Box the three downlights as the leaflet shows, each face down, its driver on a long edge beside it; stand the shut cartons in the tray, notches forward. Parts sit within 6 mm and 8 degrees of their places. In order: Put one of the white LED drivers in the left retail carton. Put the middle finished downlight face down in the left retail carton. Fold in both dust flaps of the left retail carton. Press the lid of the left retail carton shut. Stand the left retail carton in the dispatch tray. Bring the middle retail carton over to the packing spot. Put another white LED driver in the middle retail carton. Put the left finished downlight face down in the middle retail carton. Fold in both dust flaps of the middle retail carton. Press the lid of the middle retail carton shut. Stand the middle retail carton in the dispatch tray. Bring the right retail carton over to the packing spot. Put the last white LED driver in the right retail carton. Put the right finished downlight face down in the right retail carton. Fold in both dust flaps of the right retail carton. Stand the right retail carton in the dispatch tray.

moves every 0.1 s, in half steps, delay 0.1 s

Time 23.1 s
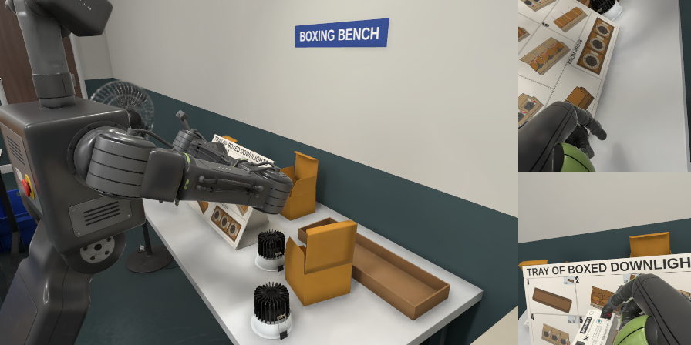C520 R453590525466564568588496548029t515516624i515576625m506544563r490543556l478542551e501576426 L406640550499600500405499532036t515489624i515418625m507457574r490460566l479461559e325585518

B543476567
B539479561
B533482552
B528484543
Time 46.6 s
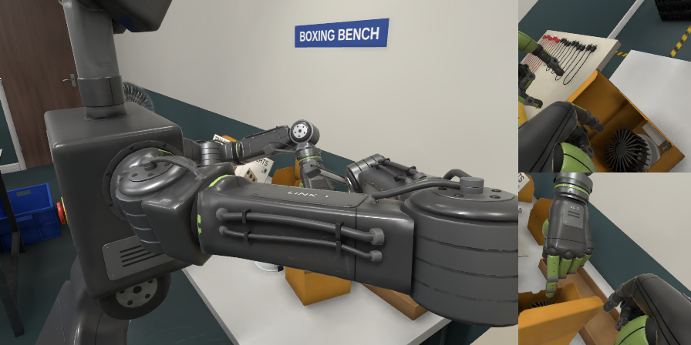C520 R545595415491597522543484589039t515510624i515584626m506544574r490541566l478539560e536537308 L528607450499600504474496596057t516503625i515404626m507457574r490460566l478461560e458579493

L510474523493432522500
L512474522490432522500
L513472520488432522500
L513474518485434519500
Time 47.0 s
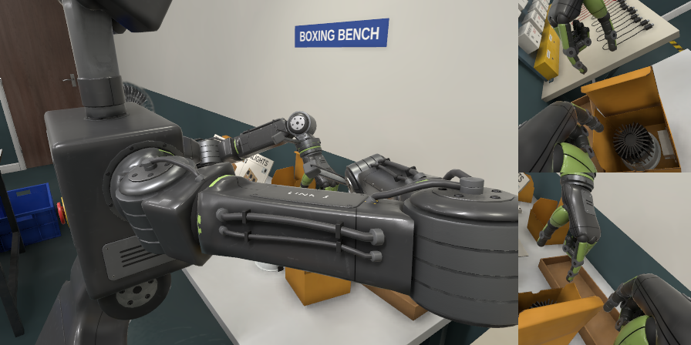C520 R545595415491597522543484589039t515510624i515584626m506544574r490541566l478539560e536537308 L531601454480597491426491567057t516503625i515404626m507457574r490460566l478461560e457578495

L515478516482434516500
L514484512480434513500
L512488508478434512500
L511496503478432509500
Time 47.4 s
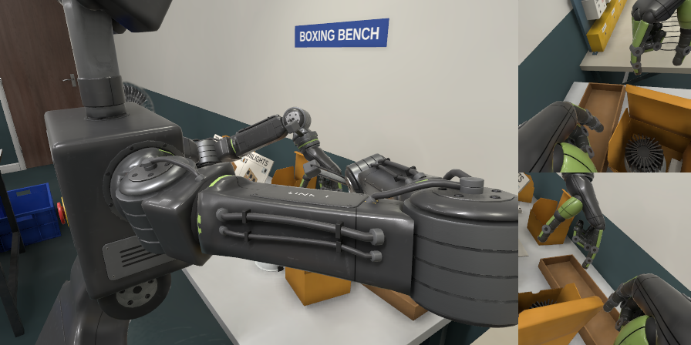C520 R545595415492597522543484589039t515510624i515584626m506544574r490541566l478539560e536537308 L534598456479593469405489531057t516503625i515404626m507457574r490460566l478461560e455579496

L511506498478434506500
L509520489477438502500
L507538478477442499500
L504544475482452498500
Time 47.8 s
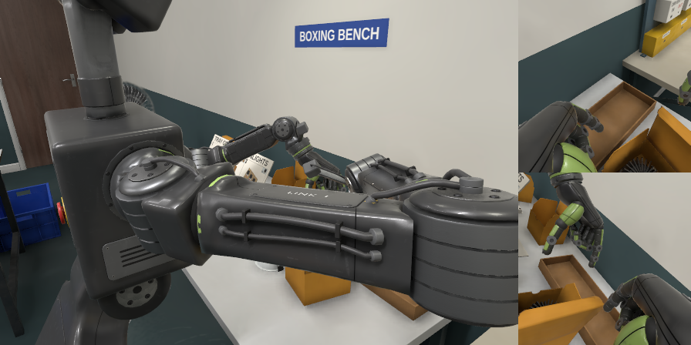C520 R545595415492597522543484589039t515510624i515584626m506544574r490541566l478539560e536537308 L538602453500584445403487480057t516503625i515404626m507457574r490460566l478461560e447589495

L501538477489470499500
L499526484494484500500
L499510493
hold
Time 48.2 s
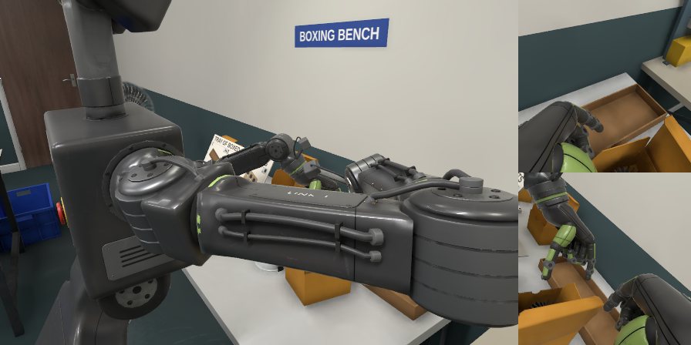C520 R545595415492597522543484589039t515510624i515584626m506544574r490541566l478539560e536537308 L539608449509580441407485466057t516503625i515404626m507457574r490460566l478461560e444594492

hold
hold
Rt500504500i500495500 L496502501t499496500i500504500
L496506501
Rt500504500i500495500 L496510498i500504500
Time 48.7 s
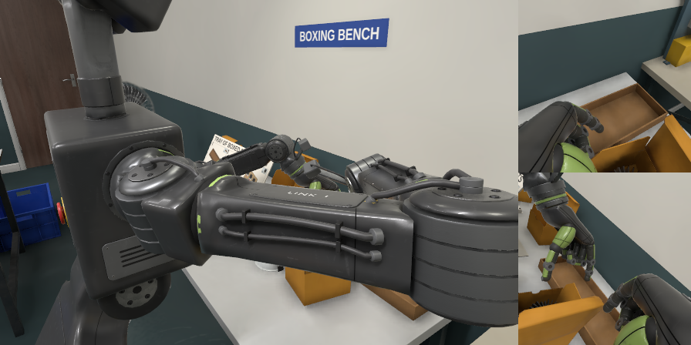C520 R545595415492597522543484589034t515513624i515580626m506544574r490541566l478539560e536537308 L539609449509581441407486467053t515500625i515408626m507457574r490460566l478461560e444595492

Rt500504500i500495500 L496512498499500501500t500497500i500503500
Rt500504500i500495500 L493514498
Rt500504500i500494500 L493516498499500501500t500497500
Rt500504500i500494500 L493516498499500501500t500491500i500510500m500500499r500500499l500500499
